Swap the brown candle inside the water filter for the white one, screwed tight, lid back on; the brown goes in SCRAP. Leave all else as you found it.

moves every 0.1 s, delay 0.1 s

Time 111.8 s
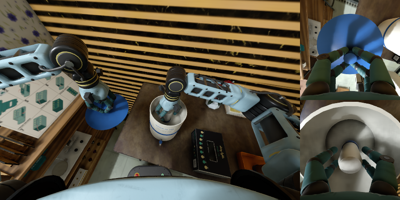C552 R524609313500600500589500545056t519463631i519536631m481536631r481464631e596568292 L457585306500600500600500502007t518513630i519489630m481493630r481507630e388536273

R504455499e505460506 L513499500i503522488m503510495r504488494
R519444498e517452498 L529499502i503522488m503510495r504488494
R537441496e529451486 L545500504i503522488m503510495r504488494
R558452494e544464468 L563500506i503522488m503510495r504488494
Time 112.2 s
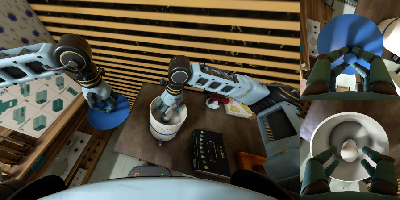C552 R527596313500600500589500546057t519463631i519536631m481537631r481463631e601555292 L462584306500600500600500502007t518513630i519489630m481493630r481507629e394535278

R574468493e553477453 L577500507i503522488m503510495r504488494
R583482493 L585500507i503522488m503510495r504488494
R588489492 L589500507i503522488m503510495r504488494
R589492492 L589501507i503522488m503510495r504488494
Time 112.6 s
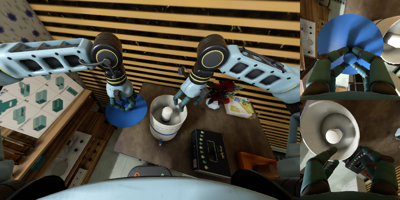C552 R548586312499600501589500545057t519463631i519536631m481537631r481463631e617550276 L484585309499600499600501502007t518513630i519489630m481493630r481507629e413531292

R588493491 L588502507i503522488m503510496r504488495
R583494491 L582504506i503522488m503510496r504488495
R576495492 L575507506i503522488m503510495r504488494
R561496493 L558509504i503522488m503510495r504488494
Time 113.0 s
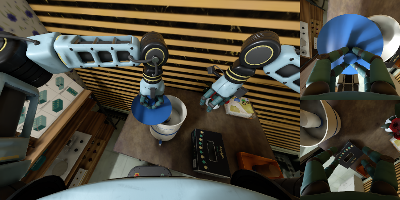C552 R574584309499600500589501545057t519463631i519536631m481537631r481463631e627549254 L510586311499600499600501502007t518513630i519489630m481493630r481507630e438531299

R545497495 L540511503i503522488m503510495r504488494
R526498496 L521509501i503522488m503510495r504488494
L509505501i503522488m503510495r504488494
R504499498 Li503522488m503510495r504488494
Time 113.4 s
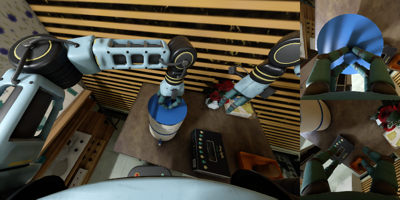C552 R588583308499600500589501545057t519463631i519536631m481537631r481463631e628548246 L523589312499600500600501502007t518513630i519489630m481493630r481507630e447533300

Li503522488m503510495r504488494
Li503522488m503510495r504488494
Li503522488m503510495r504488494
Li503522488m503510495r504488494
